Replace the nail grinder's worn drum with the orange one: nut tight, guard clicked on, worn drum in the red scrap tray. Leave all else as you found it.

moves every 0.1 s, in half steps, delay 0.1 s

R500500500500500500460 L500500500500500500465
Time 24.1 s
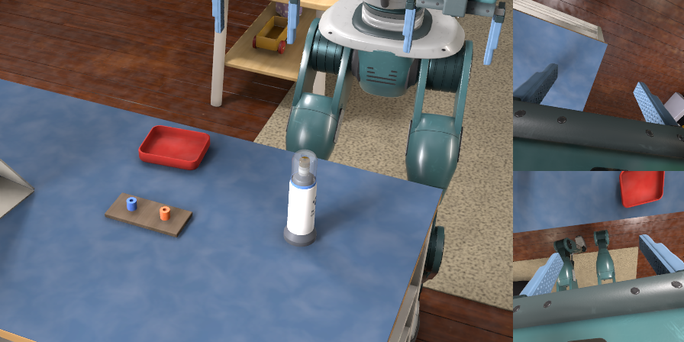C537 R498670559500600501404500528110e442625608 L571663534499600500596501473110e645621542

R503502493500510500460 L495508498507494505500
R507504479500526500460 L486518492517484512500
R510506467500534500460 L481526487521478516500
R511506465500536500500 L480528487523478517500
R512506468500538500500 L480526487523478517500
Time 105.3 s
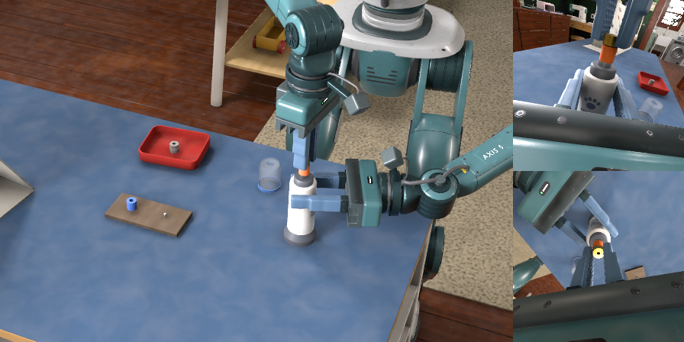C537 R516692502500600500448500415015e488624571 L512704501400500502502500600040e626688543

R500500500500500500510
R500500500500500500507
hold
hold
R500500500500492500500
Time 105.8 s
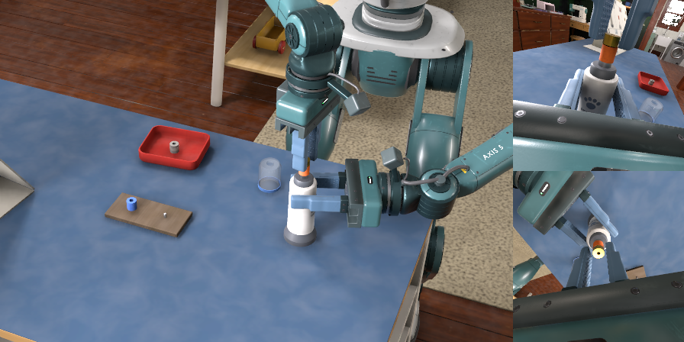C537 R516692502500600500448500415022e488624571 L512704501400500502502500600040e626688543

R500500500500454500500
R500500500500412500500
R500500500500394500500
R500500500500390500500
R500500500500390500500
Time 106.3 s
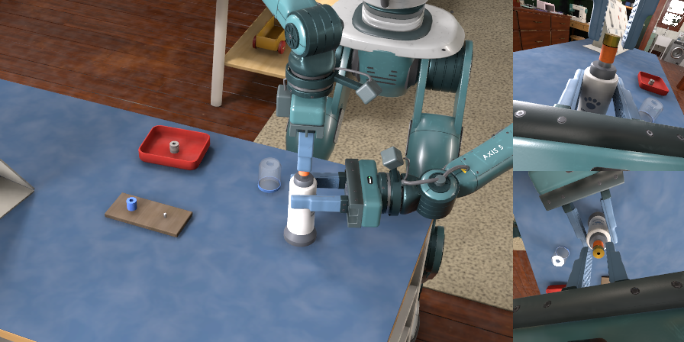C537 R516692502500600500500500400022e486626570 L512704501400500502502500600040e626688543

R500500500499390502500
R500500500499390502500
R500500500502390501500
R500500500502390501500e500504500
R500500500500390500500
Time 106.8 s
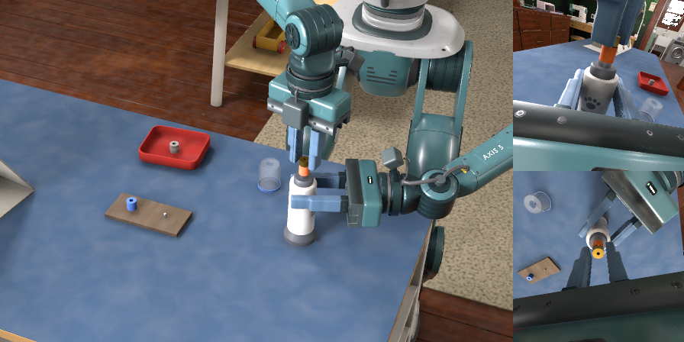C537 R516692502500600500591500459022e485629570 L512704501400500502502500600040e626688543

R500500500500390500500
R498500499500390500500
R500500500500390500500
R500500500500390500500
R500500500499390502500
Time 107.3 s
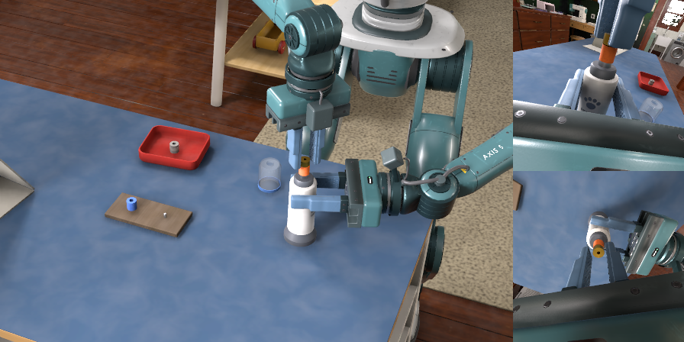C537 R516692502500600500587500549022e484631570 L512704501400500502502500600040e626688543

R500500500500390500500
R500500500500390500500
R500500500500390500500
R500500500500390500500
R500500500499390502500
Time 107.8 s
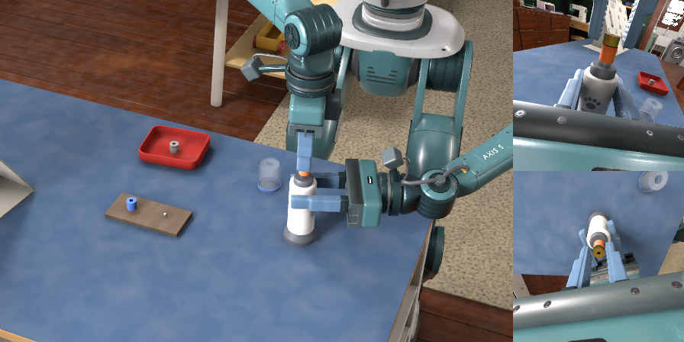C537 R516692502500600500501500600022e483634570 L512704501400500502502500600040e626687543

R500500500499390502500
R500500500502390501500
R498500499502390501500e502502501
R500500500500390500500
R500500500500390500500
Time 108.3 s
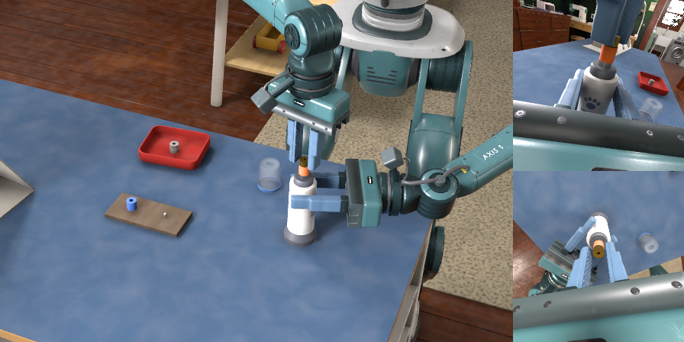C537 R516692502500600500409500542022e483636569 L512704501400500502502500600040e626688543

R500500500500398500500
R502500501499436502500
R500500500
hold
R500500500500500500478
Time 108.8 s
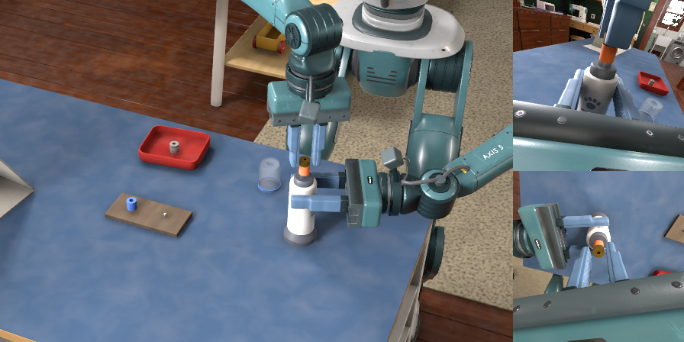C537 R516692502500600499401500484022e482636569 L512704501400500502502500600040e626688543

hold
hold
hold
R500500500500508500500
R500500500501546498500
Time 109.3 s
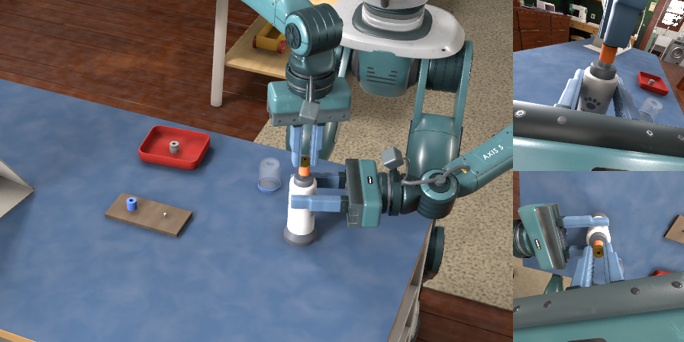C537 R516692502500600499401500484015e482636569 L512704501400500502502500600040e626688543

R500500500501588498500
R500500500500606500500
R501500498500610500500
R500500500499610497500e500488500
R500500500498610499500
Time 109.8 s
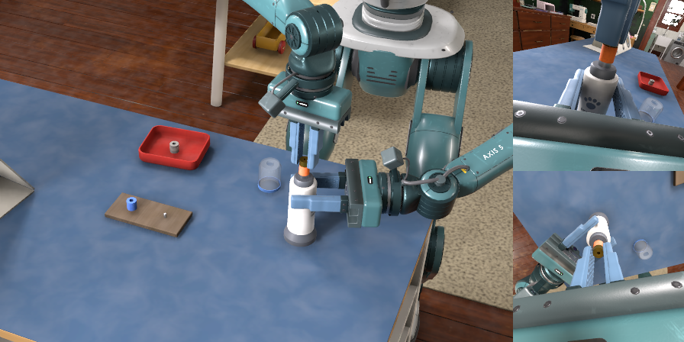C537 R516692502500600500417500556015e483636569 L512704501400500502502500600040e626688543

R500500500500610500500
R500500500500610500500
R500500500498610499500
R500500500498610499500
R501500498498610499500
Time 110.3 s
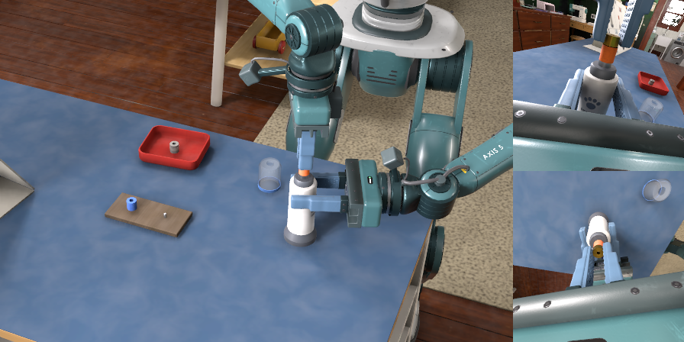C537 R516692502500600500507500600015e483634570 L512704501400500502502500600040e626688543

R501500498500610500500
R500500500500610500500e503490503
R500500500498610499500
R500500500498610499500
R500500500498610499500
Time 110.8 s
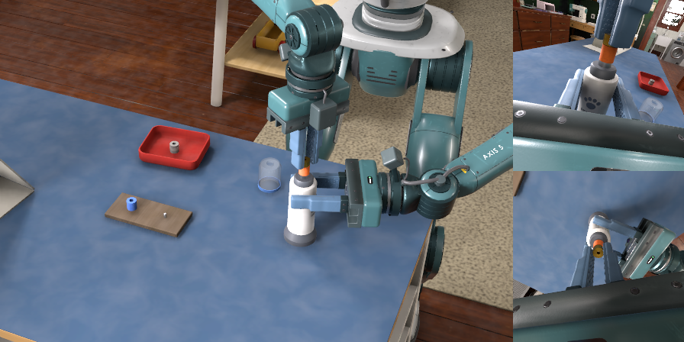C537 R516692502500600500590500544015e484632570 L512704501400500502502500600040e626688543

R500500500500610500500e509486500
R500500500501610498500
R500502500500610500500
R500502500500610500500
R500502500500610500500
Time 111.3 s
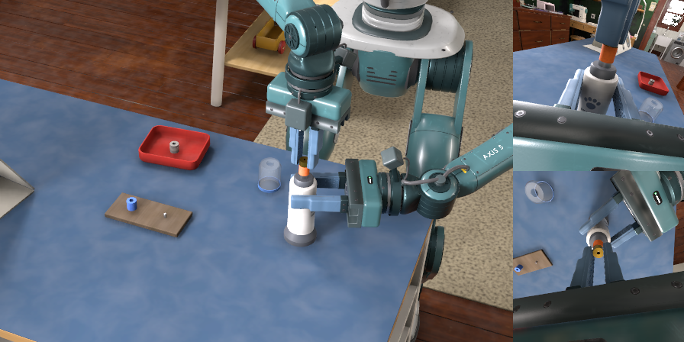C537 R516692502500600500584500445015e485629570 L512704501400500502502500600040e626688543

R500502500500610500500
R500502500500610500500
R500502500498610499500
R500502500498610499500
R500502500501602498500e510486502
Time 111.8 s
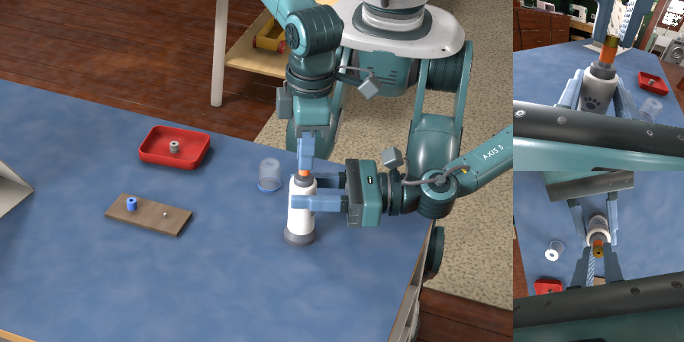C537 R516692502500600500495500400015e486626570 L512704501400500502502500600040e626688543

R501502498500564500500
R500502500500524500500
R500502500
hold
R500502500500498500510
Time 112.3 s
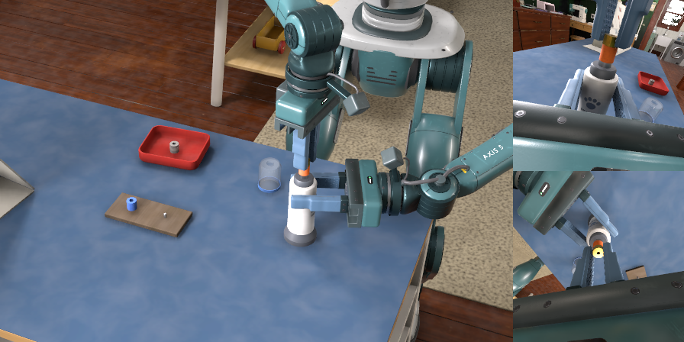C537 R516692502500600500447500415015e488624571 L512704501400500502502500600040e626688543

R500502500500498500507
R500500500
hold
R500498500500492500500
R500500500500454500500
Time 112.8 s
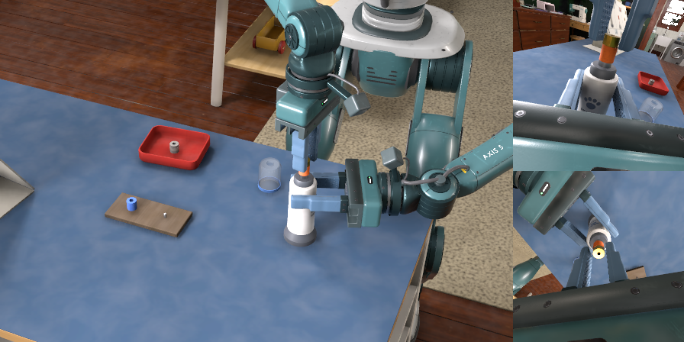C537 R516692502500600500448500415022e488624571 L512704501400500502502500600040e626688543

R500500500500414500500
R500500500500394500500
R500500500500390500500
R500500500499390502500
R500500500499390502500
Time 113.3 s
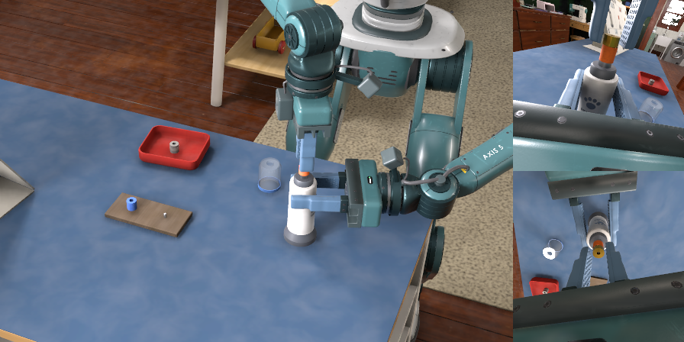C537 R516692502500600500520500402022e486627570 L512704501400500502502500600040e626688543

R500500500500390500500
R500500500500392500500
R498500499500392500500
R500500500499390502500
R501500498499390502500
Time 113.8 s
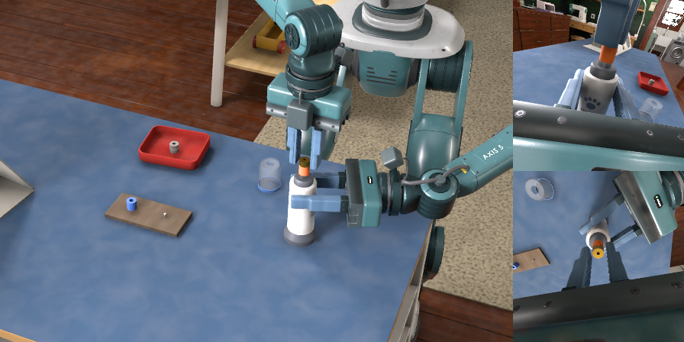C537 R516692502500600500595500468022e484630570 L512704501400500502502500600040e626688543

R500500500502390501500
R500500500502390501500
R500500500500390500500e498502499
R500500500500390500500
R500500500500390500500
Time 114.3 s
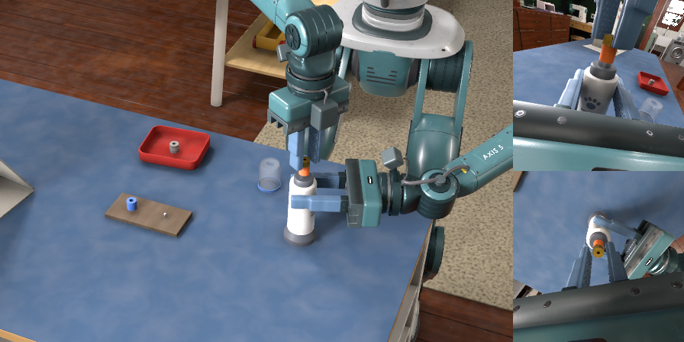C537 R516692502500600500576500565022e484632570 L512704501400500502502500600040e626688543

R500502500500392500500
R500500500500392500500
R500500500499390502500
R500500500500390500500
R500500500500390500500
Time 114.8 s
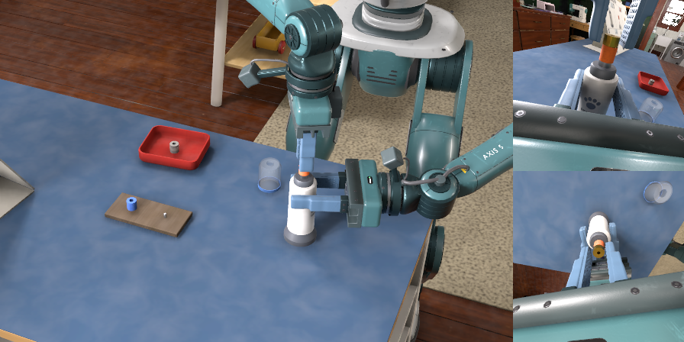C537 R516692502500600500482500598022e483634569 L512704501400500502502500600040e626687543

R500500500500390500500
R500500500499390502500
R500500500499398502500
R500500500502436501500
hold
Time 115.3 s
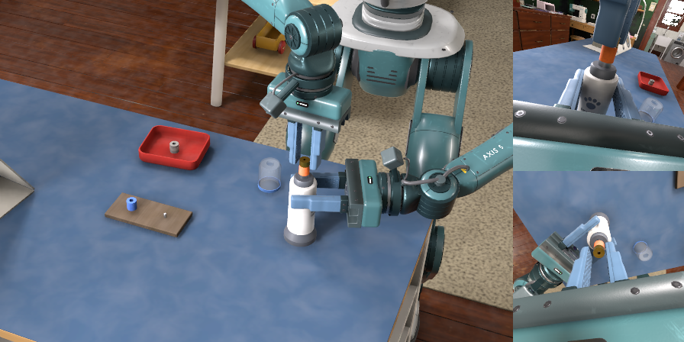C537 R517692502500600499407500536022e482636569 L512704501400500502502500600040e626687543

R500500500500498500500
R500500500500500500478
hold
hold
hold
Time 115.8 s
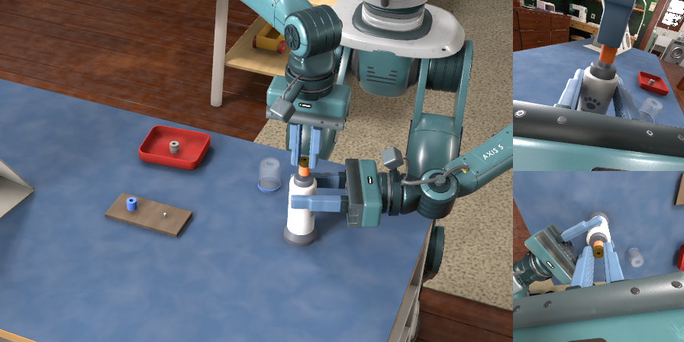C537 R516692502500600500404500527015e483637569 L512704501400500502502500600040e626687543

R500500500500508500500
R500500500500546500500
R500500500498588499500e499488502
R500500500498606499500
R500500500500610500500
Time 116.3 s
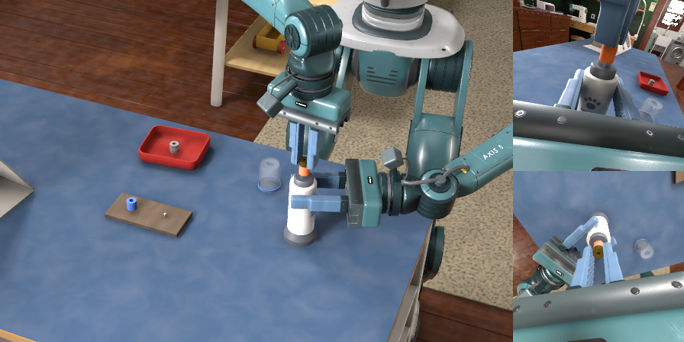C537 R516692502500600500418500558014e483635569 L512704501400500502502500600040e626688543

R500500500500610500500
R502500501498610499500
R500500500499610497500
R501500498499610497500
R500500500500610500500
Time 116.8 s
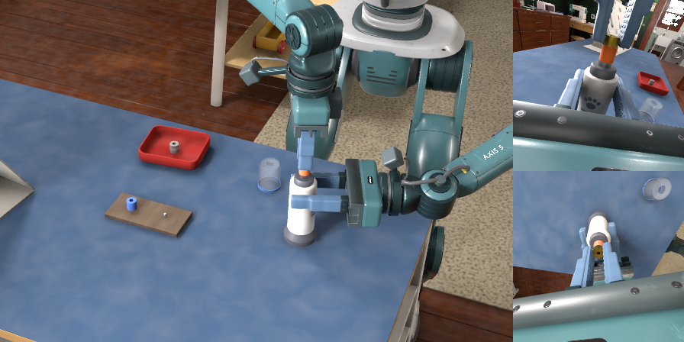C537 R516692502500600500509500600014e483634570 L512704501400500502502500600040e626688543

R500500500500608500500e506486501
R500500500500608500500
R500500500500610500500
R500500500500610500500
R500500500500610500500
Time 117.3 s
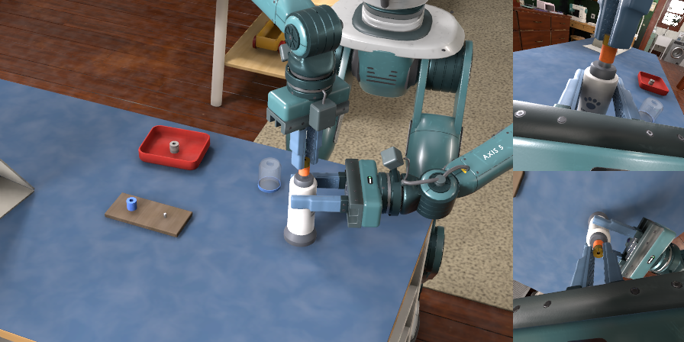C537 R516692502500600500590500543014e484631570 L512704501400500502502500600040e626688543

R500500500498610499500
R500500500498610499500
R500500500500610500500
R501500498501610498500
R501500498500610500500
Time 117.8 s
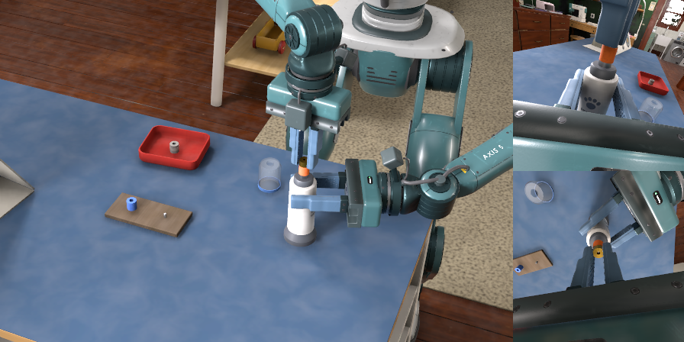C537 R516692502500600500583500445014e485629570 L512704501400500502502500600040e626688543

R500500500500612500500e508484501
R500500500498612499500
R500500500498610499500
R500500500500610500500
R503500499501602498500
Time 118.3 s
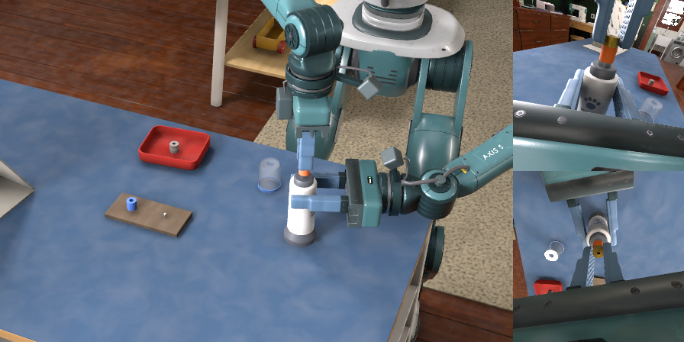C537 R516692502500600500494500400014e486626570 L512704501400500502502500600040e626687543

R500500500500566500500
R498500499500524500500
hold
R500500500
R500500500500500500511
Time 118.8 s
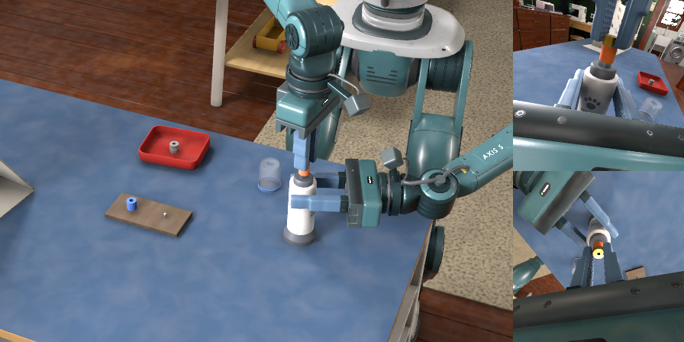C537 R516692502500600500448500415015e488625570 L512704501400500502502500600040e626687543

hold
hold
hold
R499496502500498500532
R497478507500486500500
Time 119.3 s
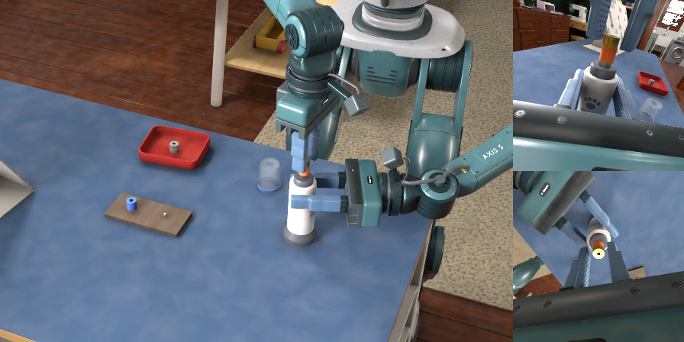C537 R516692502500600500448500415026e488625570 L512704501400500502502500600040e626687543

R494460519500472500500
R484468547500466500500
R472488573500466500500
R467508584500466500500
R469524585500466500500e433478549
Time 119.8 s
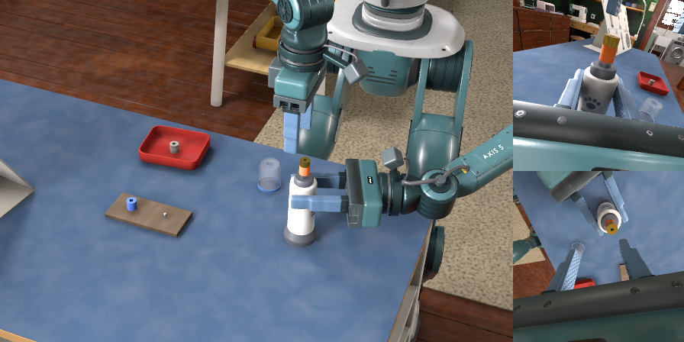C537 R513686512500600500470500405058e477618577 L512704501400500502502500600040e626687543

R473548576502464501500
R478566565502464501500
R482578551500466500500
R485578539500466500500
R492572523502466501500
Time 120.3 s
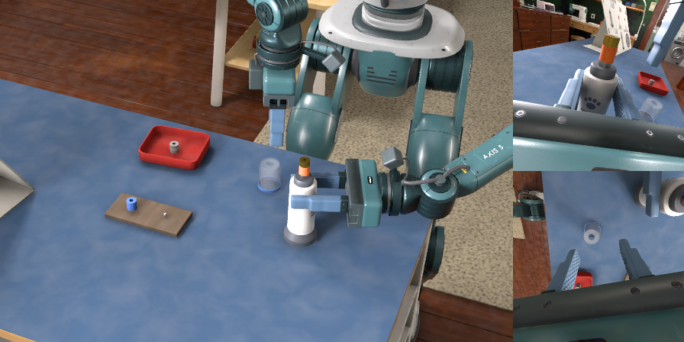C537 R506700531500600499502499400058e462618586 L512704501400500502502500600040e626688543

R499562508502470501500
R500538500500482500500
hold
hold
R500498500
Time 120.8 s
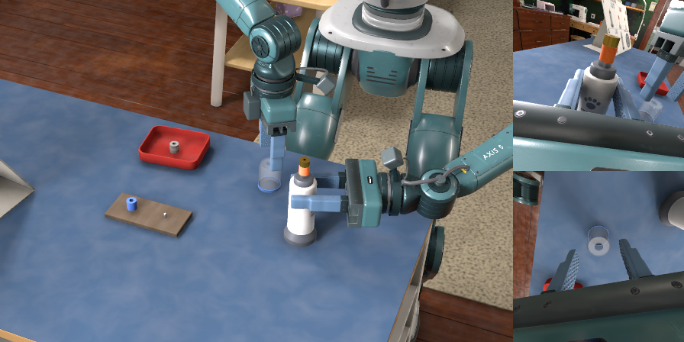C537 R505713534500600500523500403058e460625585 L512704501400500502502500600040e626688543

hold
hold
R500518500
R500538500
R500546500
R499542497
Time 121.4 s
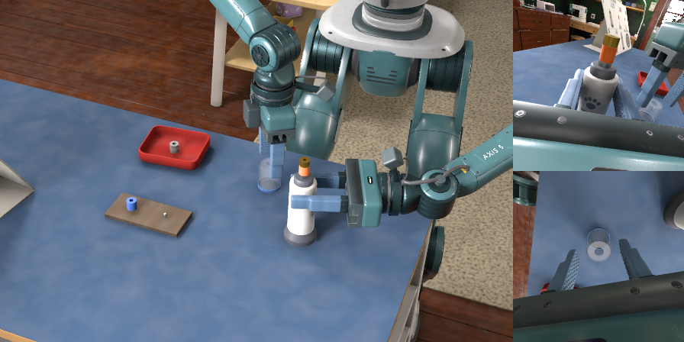C537 R505718534500600500523500403058e461627584 L512704501400500502502500600040e626688543

R498526499
R500508500
hold
R500498500500500500460
R500500500500500500460
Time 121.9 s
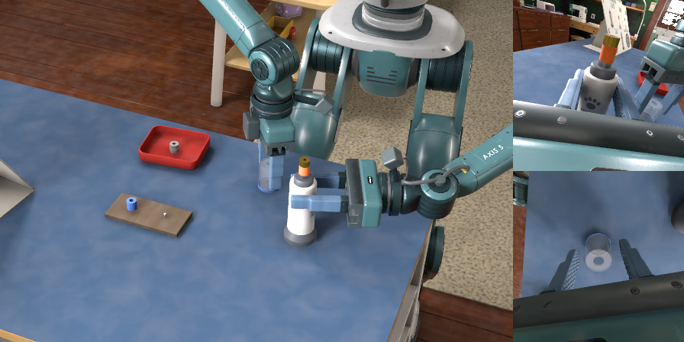C537 R505723534500600500523500403058e461630582 L512704501400500502502500600040e626688543

R500500500500500500460
R500500500500500500460
R500500500500500500463
hold
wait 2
R502462496
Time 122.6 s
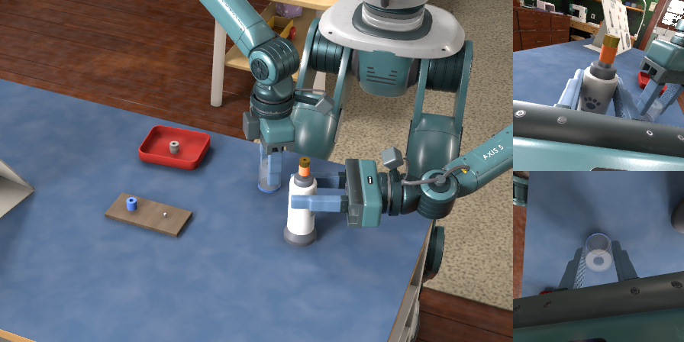C537 R505722534500600500523500403037e461630582 L512704501400500502502500600040e626688543

R504422491
R506402481
R510400472e514456508
R512400468e523458502
R513400466
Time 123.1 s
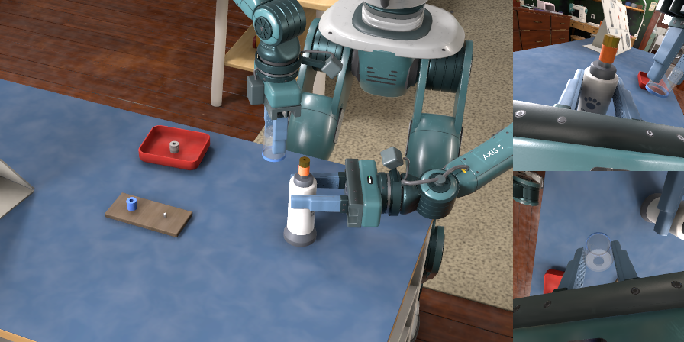C537 R507700529500600499523499403037e462621585 L512704501400500502502500600040e626688543

R516408459
R520420450
R525450434
R528480423500500500500
R528502421
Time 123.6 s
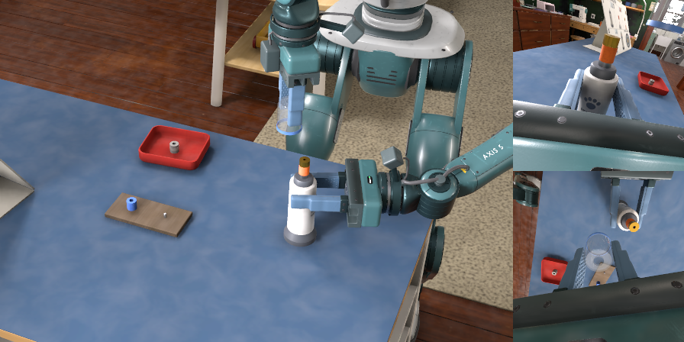C537 R512680514500600500523500403037e473616581 L512704501400500502502500600040e626688543

R527512429500500500500
R518526455
R505540483
R499546497
R498542499
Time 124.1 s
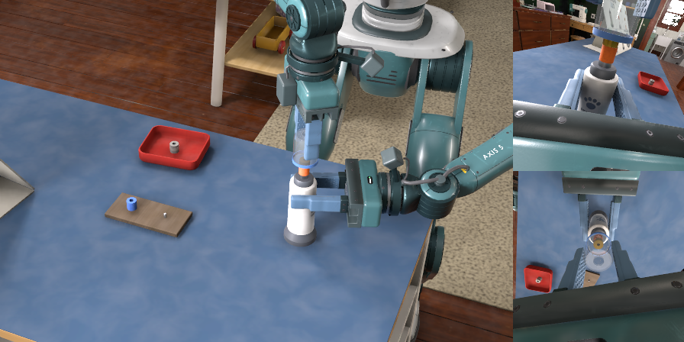C537 R517686502500600500523500403037e487624571 L512704501400500502502500600040e626688543

R500526500
R500510500
hold
hold
R500510500
R500520500
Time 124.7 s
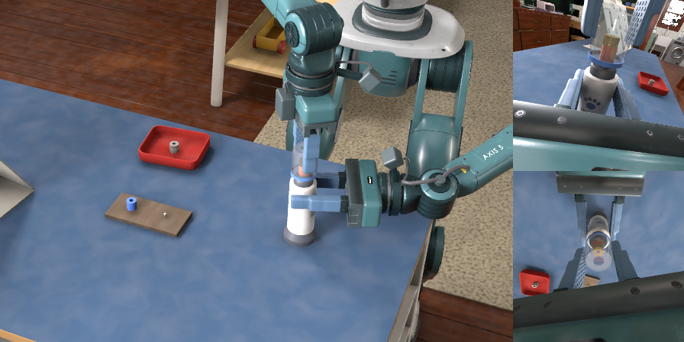C537 R516691502500600500523500403037e486627570 L512704501400500502502500600040e626688543

R500522500
R500520500
R500518500
R500522500
R500524500
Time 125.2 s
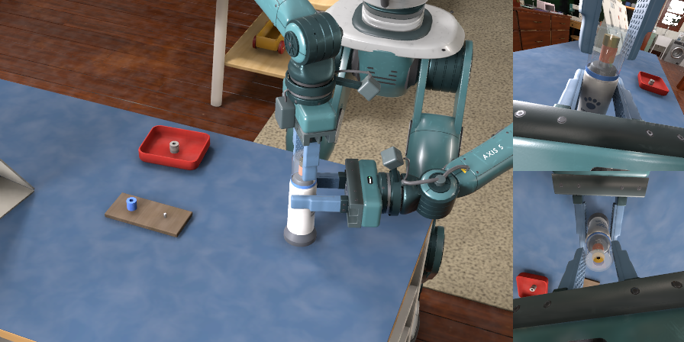C537 R516695502500600500523500403037e486629570 L512704501400500502502500600040e626688543

hold
hold
R500514500
R500508500
R500502500
R500496500
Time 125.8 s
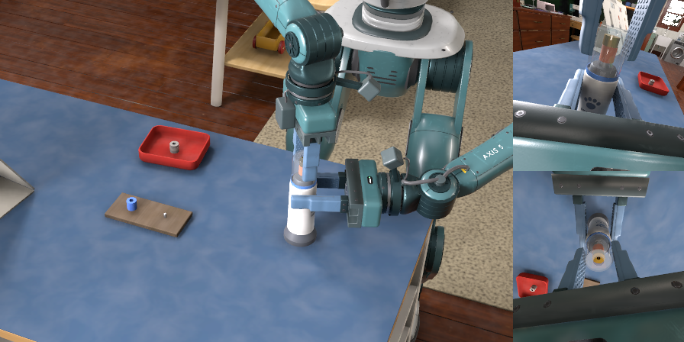C537 R516695502500600500523500403037e486629570 L512704501400500502502500600040e626688543

R500494500
hold
hold
hold
R501500498
R501502498500500500523 L500502500498500499524
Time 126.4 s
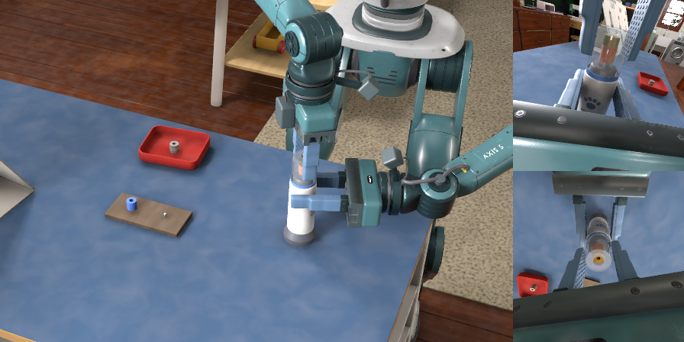C537 R516695502500600500523500403037e486629570 L512704501400500502502500600040e626688543

R500502500
L499500502
hold
hold
hold
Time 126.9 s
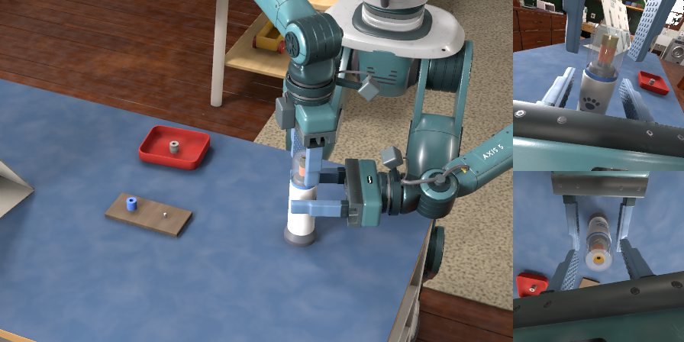C537 R516695502500600500523500403060e486629570 L512704501400500502502500600064e626688543

R500494500 L509500500
R500456500 L546500499
R500416500 L589500497
R502398501 L610500498
R501406503 L604500498
R499442502 L562500499
